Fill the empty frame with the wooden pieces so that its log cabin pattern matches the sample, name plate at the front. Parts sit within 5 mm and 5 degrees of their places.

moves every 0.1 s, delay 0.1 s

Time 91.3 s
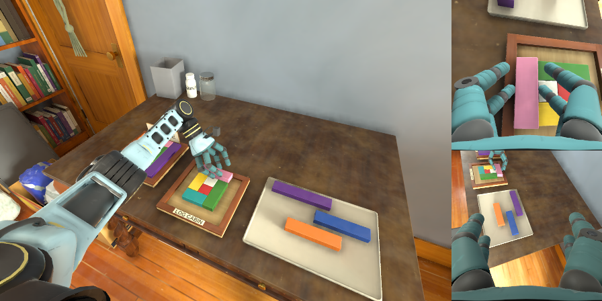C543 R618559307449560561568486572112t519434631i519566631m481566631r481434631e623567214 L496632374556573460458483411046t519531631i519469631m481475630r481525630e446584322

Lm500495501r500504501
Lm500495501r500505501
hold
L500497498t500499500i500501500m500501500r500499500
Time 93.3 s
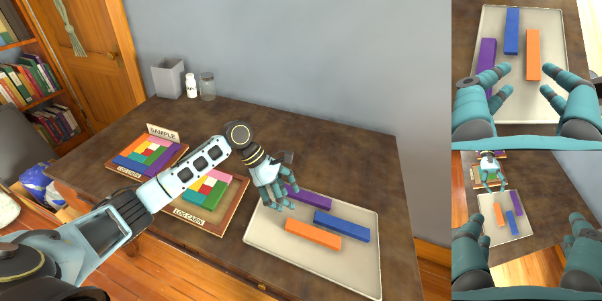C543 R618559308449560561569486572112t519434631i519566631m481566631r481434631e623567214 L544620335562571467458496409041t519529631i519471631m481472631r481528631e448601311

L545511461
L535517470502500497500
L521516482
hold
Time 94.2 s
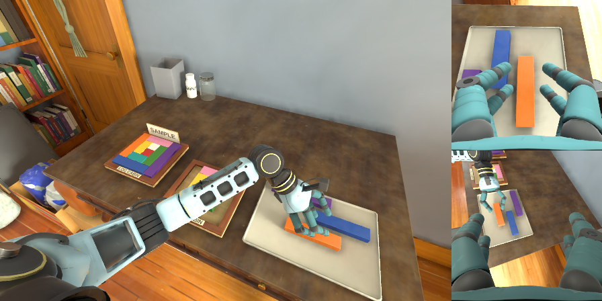C543 R618559308449560561569486572112t519434631i519566631m481566631r481434631e623567214 L560625322565569470458500409041t519529631i519471631m481472631r481528631e457605306

hold
L498500500
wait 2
L501507500
L504514499
L506522499
L505525499
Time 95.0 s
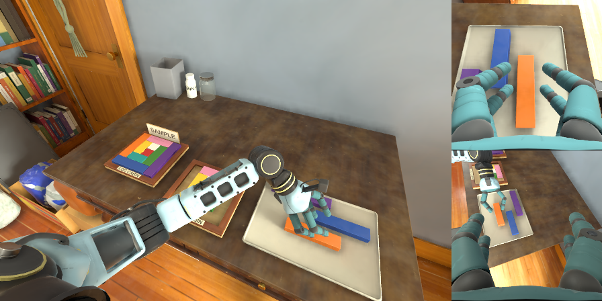C543 R618559308449560561569486572112t519434631i519566631m481566631r481434631e623567214 L560627323565569470458500409041t519529631i519471631m481472631r481528631e457606305

L502524499
L500520499
L499513499
hold
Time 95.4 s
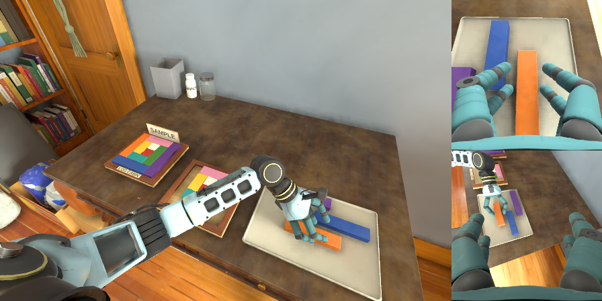C543 R618559308449560561569486572112t519434631i519566631m481566631r481434631e623567214 L562634322565569469458500409041t519529631i519471631m481472631r481528631e458607304

hold
hold
hold
Lt500496500i500505500m500505500r500495500
L500498499
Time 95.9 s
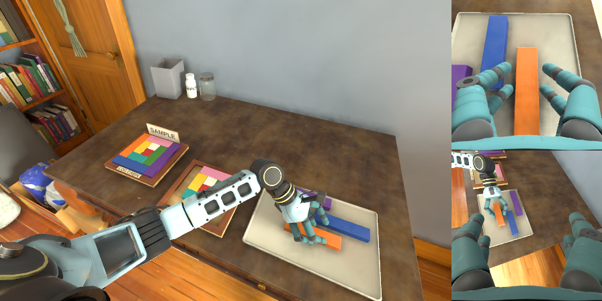C543 R618559308449560561569486572112t519434631i519566631m481566631r481434631e623567214 L562636322565569470458500409041t519529631i519471631m481472631r481528631e458607303

Lt500496500i500505500r500495500
Li500504499m500504499r500496499
Lt500490497i500517495m500518495r500482494
Lt500481493i500530487m500531487r500469486
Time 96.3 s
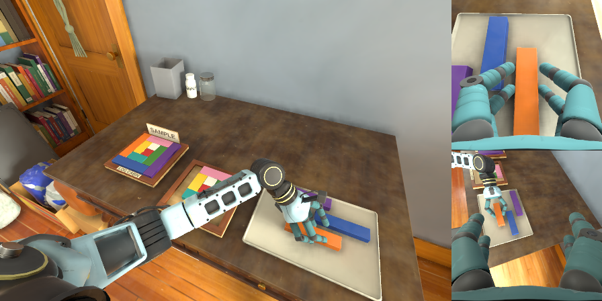C543 R618559308449560561569486572112t519434631i519566631m481566631r481434631e623567214 L562636322565569470458500409032t519524631i519477631m481475631r481525631e459607303

Lt500479491i500531484m500535482r500465482
L499497500t500507503i500488504m500501500r500500501
L498488500r500500501
L497475500500499500500t500512505
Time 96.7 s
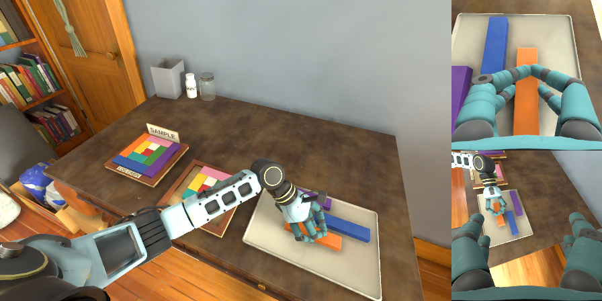C543 R618559308449560561569486572112t519434631i519566631m481566631r481434631e623567214 L562636322565569470458500409000t519511626i519497623m481477631r481523631e459607303

L489462504500495500500m500502500
L480455509500489500500r500497499
L467461516500483500500r500496499
L457472521500478500500m500503500e458501500
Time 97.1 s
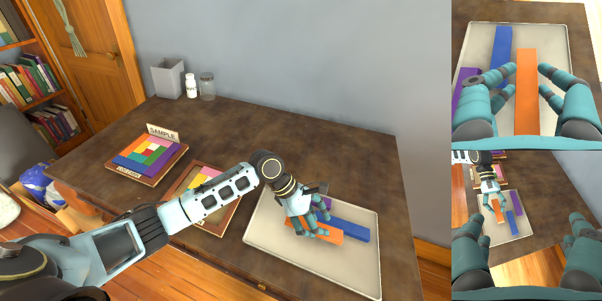C543 R618559308448560561568486572112t519434631i519566631m481566631r481434631e623567214 L560627323566570473462500408028t519522631i519479631m481476631r481525632e456606305

L450484525500475499500r500496499e451503495
L447492527500474499500m500504500r500495499
L445497527500474500500
L445499527500474500500m500505499
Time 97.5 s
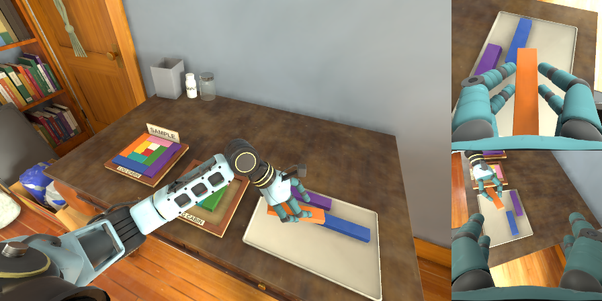C543 R618559308448560561568486572112t519434631i519566631m481566631r481434631e623567214 L547620331571569489485500401028t519522631i519478631m481475632r481524631e443607304

L445500527500473500500r500495499
L445500528500473500500m500506498
L444500528500473500500
L444500528500473500500m500506498r500494499
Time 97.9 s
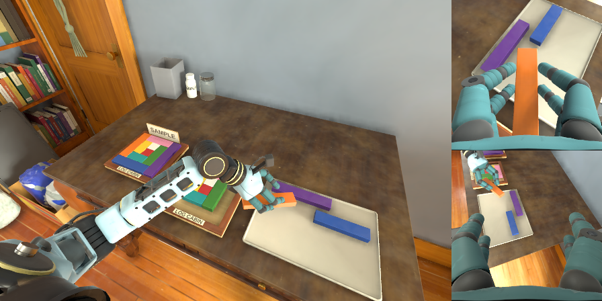C543 R618559308448560561568486572112t519434631i519566631m481566631r481434631e623567214 L531620340572569509513500401028t519522631i519478631m481476632r481524631e428607298

L444500528500473500500m500506498
L444500528500473500500
L445500528500473501500m500507498r500493498
L444500528500473501500
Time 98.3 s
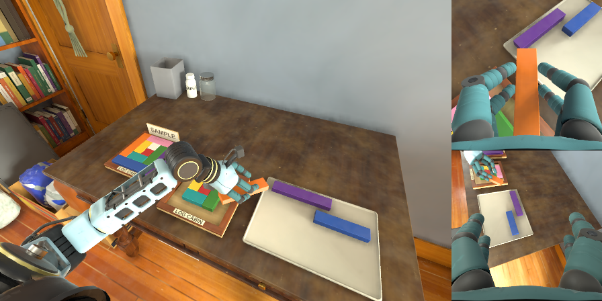C543 R618559308449560561568486572112t519434631i519566631m481566631r481434631e623567214 L514620349566569529540499408028t519522631i519478631m481476631r481524632e417605292

L444500528500472501500
L444500528501472500500r500492498
L444500528501472500500
L444500528500472500500m500508498
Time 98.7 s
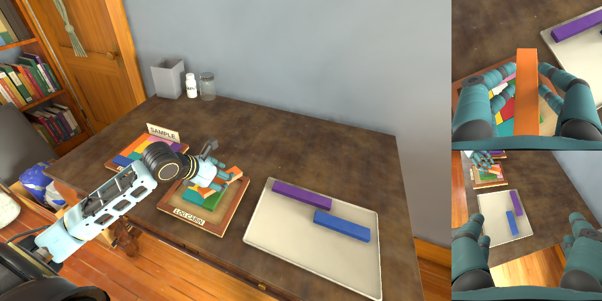C543 R618559308449560561568486572112t519434631i519566631m481566631r481434631e623567214 L497620358556569546564499423028t519522631i519478631m481476631r481524631e410604286

L444502528500472501500
L446506527500473501500r500491498
L454515523500477501500
L463522517500483501500
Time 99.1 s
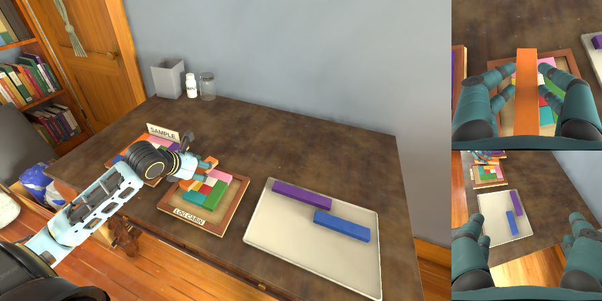C543 R618559308449560561568486572112t519434631i519566631m481566631r481434631e624567214 L480620367541569560583499444028t519523631i519478631m481476631r481524631e408604281

L476520510500489500500m500509498
hold
Lr500490497
hold
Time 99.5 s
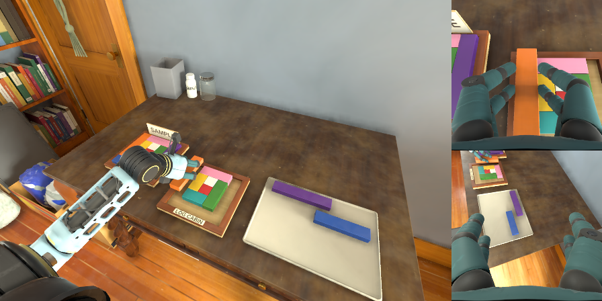C543 R618559308449560561568486572112t519434631i519566631m481566631r481434631e624567214 L471625371532569565590500457028t519523631i519478631m481476631r481524631e408606277

Lm500510498
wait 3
Lm500511497r500490497
L500499499
hold
Lr500489497
Lm500512497
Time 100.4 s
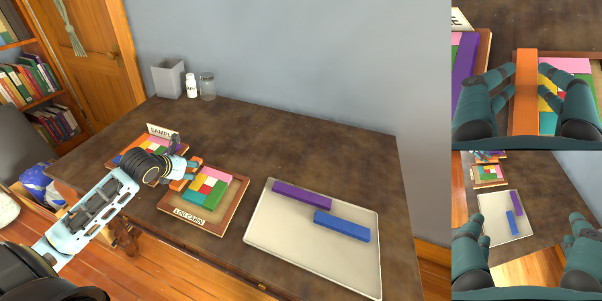C543 R618559308449560561569486572112t519434631i519566631m481566631r481434631e624567214 L471626372530569565591500458028t519523631i519478631m481476632r481523631e409607276

hold
Lm500512496
hold
L500503499
L500508499m500512496
L500512498m500513496
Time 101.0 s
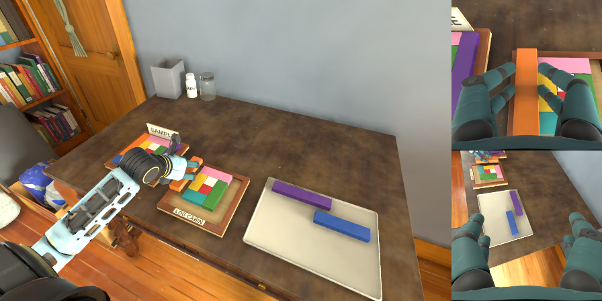C543 R618559308449560561569486572112t519434631i519566631m481566631r481434631e624567214 L471627372531569565591500458028t519523631i519478631m481476631r481523631e409607276

L499512499r500488497
L500510498499500500500
L501507498499500499500e500500501
L502504498498500497500e499499501
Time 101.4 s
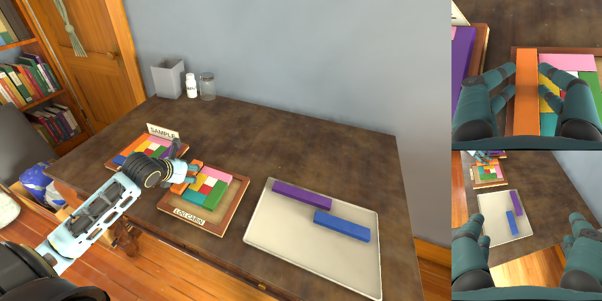C543 R618559308449560561569486572112t519434631i519566631m481566631r481434631e624567214 L471630371530569565591499458028t519523631i519478631m481477631r481524631e409607275

L501502499498500495500
L499502499497500493500r500487497
L497502500496500491500m500513497
L497503500495500490500
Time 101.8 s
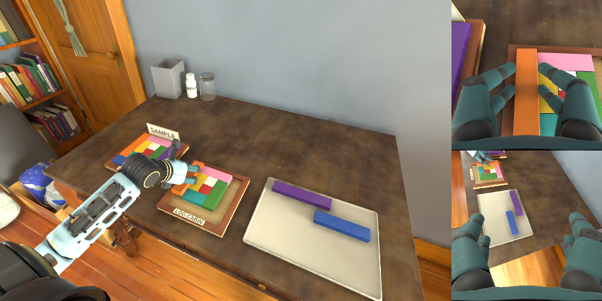C543 R618559308449560561569486572112t519434631i519566631m481566631r481434631e623567214 L471631371533569564591495458028t519523631i519478631m481477631r481524631e409607275

L497502501496500491500m500514496r500487496
L497502501497500493500m500514496
hold
Lr500486496
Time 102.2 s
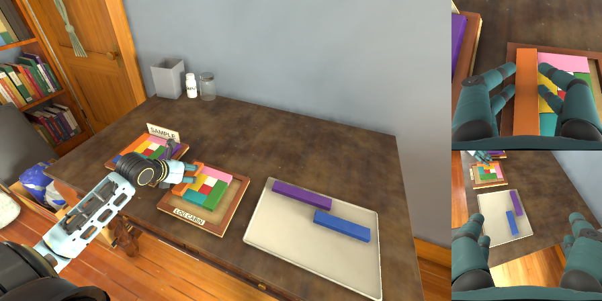C543 R618559308449560561569486572112t519434631i519566631m481566631r481434631e624567214 L471632372540569561590485459028t519523631i519478631m481477631r481523631e409607274

hold
Lm500515496
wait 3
Lr500485495
L500501499
Lm500515495
hold
hold
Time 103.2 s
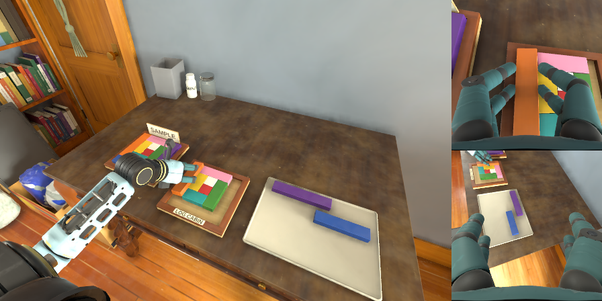C543 R618559308449560561569486572112t519434631i519566631m481566631r481434631e623567214 L471632372541568560589483459028t519523631i519478631m481477631r481523631e408607274

Lt500509500i500491501m500506497r500494497
L500501500i500491500m500505497r500495497
L500500500t500507500m500503497r500497497
Lm500502498r500498498
Lm500501499r500499499
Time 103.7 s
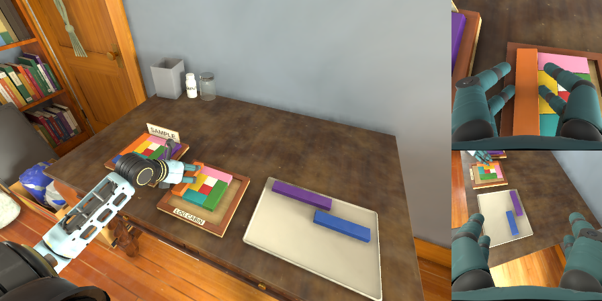C543 R618559308449560561569486572112t519434631i519566631m481566631r481434631e623567214 L471632372541568560589483459045t519531631i519470631m481476630r481524630e409607274

Lm500500499r500500499
Lm500499500r500501500
Lm500498501r500502501
Lm500496501r500503501
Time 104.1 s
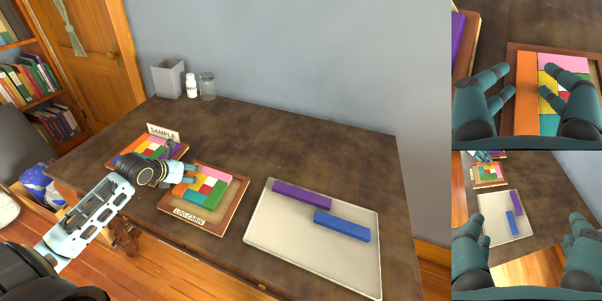C543 R618559308449560561568486572112t519434631i519566631m481566631r481434631e624567214 L471632372541568560589483459046t519531631i519469631m481475629r481525629e409607274

Lm500495502r500505502
L500497499t500499500i500501500
L502485498m500496501
L508473497500501500500m500496501
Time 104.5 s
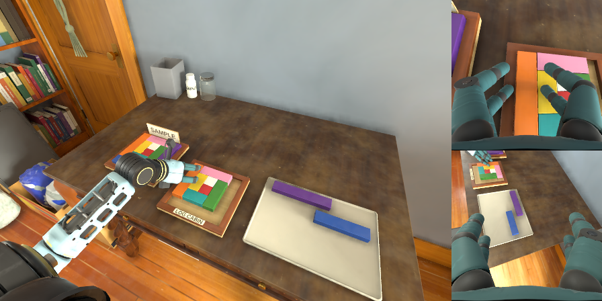C543 R618559308449560561569486572112t519434631i519566631m481566631r481434631e623567214 L471632372541568560589483459046t519531631i519469631m481472631r481529631e409607274

L521465492501507500500m500499500
L536466487501514500500
L549475481502520500500e503494524
L557485478502524501500
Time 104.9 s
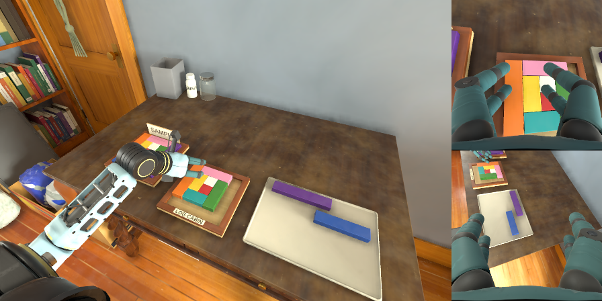C543 R618559308449560561569486572112t519434631i519566631m481566631r481434631e624567214 L478623369545568557586483452044t519530631i519470631m481469631r481530631e409606278

L561493477503526501500
L563497476503527501500
L564499476503528500500
L564499475503528500500
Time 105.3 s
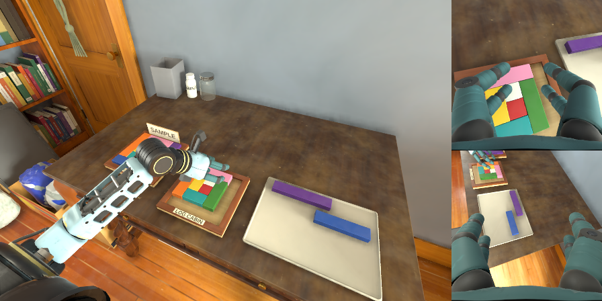C543 R618559308449561561569486572112t519434631i519566631m481566631r481434631e624567214 L496620363558568546571486431044t519530631i519470631m481470631r481530631e411605285

L564499475503528500500
L564499475503527500500
L563499475503527500500
L564499475503527500500
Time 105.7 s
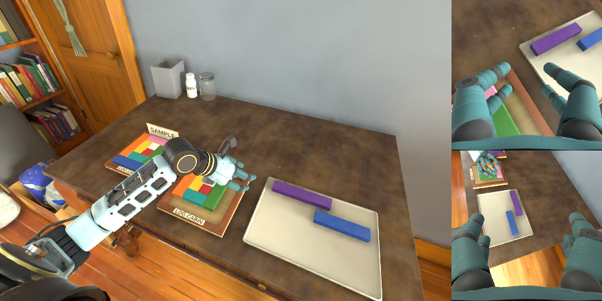C543 R618559308449561561569486572112t519434631i519566631m481566631r481434631e623567214 L514620356567567532552489415044t519530631i519470631m481470631r481530631e420606293

L564499475503528500500
L564499475503528500500
L564499475504528500500
L564499475504527500500
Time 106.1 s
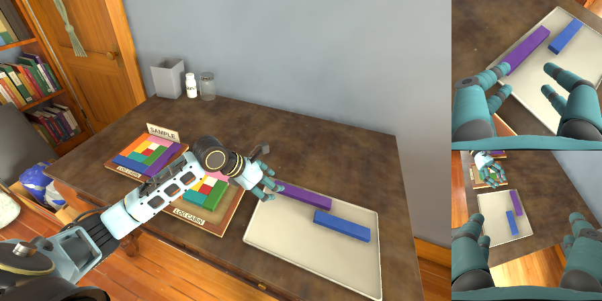C543 R618559308449561561569486571112t519434631i519566631m481566631r481434631e623567214 L535620348573567512523492403044t519530631i519470631m481470631r481530631e432607300

L563499475504527501500
L564498474503527501500
L563498474503527501500
L563499474503527500500
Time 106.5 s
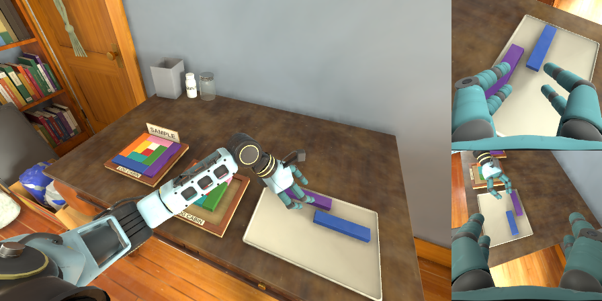C543 R618559308449560561569486571112t519434631i519566631m481566631r481434631e623567214 L555620340573568493495496400044t519530631i519470631m481470631r481530631e448605306

L563500475503527500500
L561503475503526500500
L552510479503521500500
L541517482503516500500
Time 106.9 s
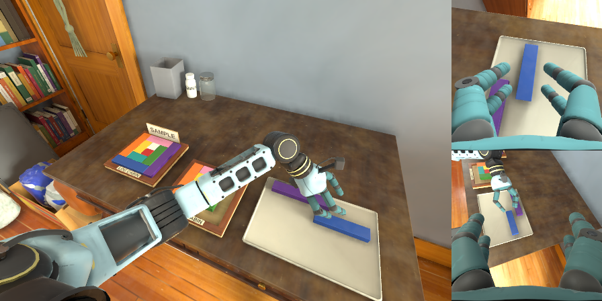C543 R618559308449560561569486571112t519434631i519566631m481566631r481434631e623567214 L573620332568569475468498405044t519530631i519470631m481470631r481530631e467599309

L525516488
L513511493
hold
hold
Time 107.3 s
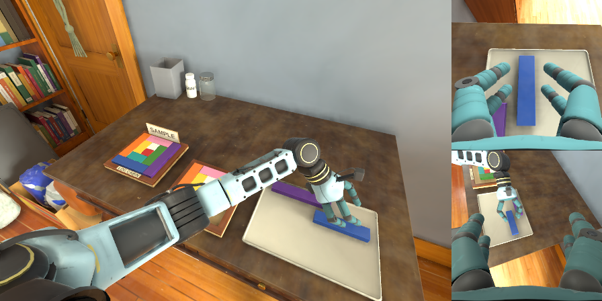C543 R618559308449560561569486572112t519434631i519566631m481566631r481434631e623567214 L581625329565569469458500409044t519530631i519470631m481470631r481530631e478594308

L499500499500500500500
hold
L499500499
L502506499
L504514498
L505521498
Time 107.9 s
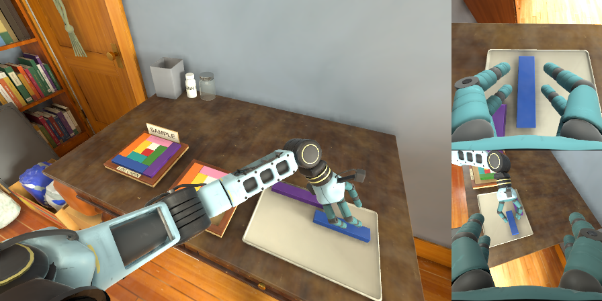C543 R618559308449560561569486572112t519434631i519566631m481566631r481434631e623567214 L582626328565569469458500409044t519530631i519470631m481470631r481530631e479594308

L504525498
L502523498
L500520498
hold
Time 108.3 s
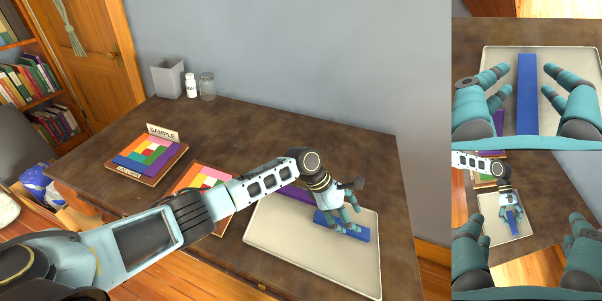C543 R618559308449560561569486572112t519434631i519566631m481566631r481434631e623567214 L584632328565569469458500409044t519530631i519470631m481470631r481530631e482594306

hold
L499502499
hold
hold
